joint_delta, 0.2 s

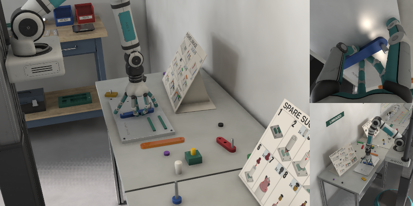R joints -4 51 121 0 8 92, 455 27 30, 0 0 -100, 4 -100 0, 30, tips 0 -23 146, 90 -29 145, 12 19 146, -13 19 146, -99 -32 141. Torso joints 866. Base. Camera 157 -1525 803, 21 88 -42, 96 -26 -7

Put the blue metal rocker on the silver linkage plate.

R499496502496501505504t500497500i500500500m503502500r498502500l499500500 B500500500
